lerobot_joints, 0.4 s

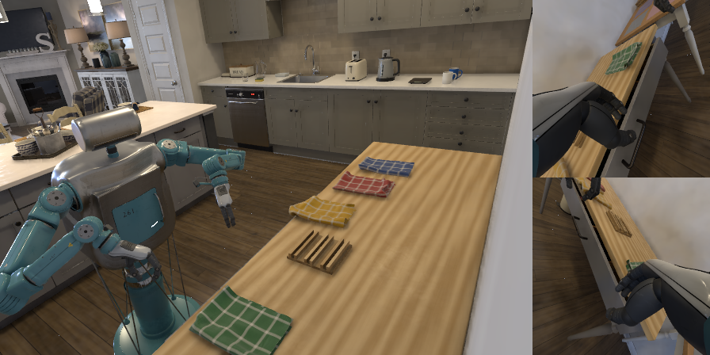R joints 49 56 -31 137 58 -82 26, 448 -196 943, 10 0 -100, 83 56 8, 34, tips 15 22 124, 21 71 126, 4 71 125. L joints 67 53 -53 132 55 -76 33, 474 156 940, 11 0 -99, -82 57 -9, 34, tips 15 -23 124, 21 -72 125, 4 -71 125. Torso joints 236. Base. Camera 1274 -601 1616, -56 71 -43, 81 57 -11
{"right_j1.pos": 49.2, "right_j2.pos": 55.5, "right_j3.pos": -31.0, "right_j4.pos": 137.3, "right_j5.pos": 57.5, "right_j6.pos": -81.7, "right_j7.pos": 25.9, "right_grip.pos": 36, "right_thumb_x.pos": 15.2, "right_thumb_y.pos": 21.9, "right_thumb_z.pos": 124.3, "right_index_x.pos": 21.0, "right_index_y.pos": 71.4, "right_index_z.pos": 125.8, "right_middle_x.pos": 4.2, "right_middle_y.pos": 71.3, "right_middle_z.pos": 125.0, "left_j1.pos": 67.3, "left_j2.pos": 53.1, "left_j3.pos": -53.0, "left_j4.pos": 131.8, "left_j5.pos": 54.7, "left_j6.pos": -76.3, "left_j7.pos": 33.3, "left_grip.pos": 35, "left_thumb_x.pos": 15.2, "left_thumb_y.pos": -22.7, "left_thumb_z.pos": 124.0, "left_index_x.pos": 21.3, "left_index_y.pos": -71.7, "left_index_z.pos": 125.3, "left_middle_x.pos": 4.1, "left_middle_y.pos": -71.3, "left_middle_z.pos": 125.1, "t1.pos": 236.1, "forward.pos": 0.0, "left.pos": 0.0, "turn_left.pos": 0.0}

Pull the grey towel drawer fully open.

{"right_j1.pos": 49.1, "right_j2.pos": 55.5, "right_j3.pos": -31.1, "right_j4.pos": 137.2, "right_j5.pos": 57.5, "right_j6.pos": -81.7, "right_j7.pos": 25.8, "right_grip.pos": 36, "right_thumb_x.pos": 15.1, "right_thumb_y.pos": 22.0, "right_thumb_z.pos": 124.3, "right_index_x.pos": 21.0, "right_index_y.pos": 71.5, "right_index_z.pos": 125.8, "right_middle_x.pos": 4.1, "right_middle_y.pos": 72.0, "right_middle_z.pos": 125.3, "left_j1.pos": 63.2, "left_j2.pos": 55.5, "left_j3.pos": -52.6, "left_j4.pos": 133.4, "left_j5.pos": 49.7, "left_j6.pos": -71.5, "left_j7.pos": 35.1, "left_grip.pos": 43, "left_thumb_x.pos": 15.2, "left_thumb_y.pos": -18.7, "left_thumb_z.pos": 124.0, "left_index_x.pos": 21.3, "left_index_y.pos": -75.7, "left_index_z.pos": 125.2, "left_middle_x.pos": 4.1, "left_middle_y.pos": -75.3, "left_middle_z.pos": 125.1, "t1.pos": 236.0, "forward.pos": 0.0, "left.pos": 0.0, "turn_left.pos": 0.0}
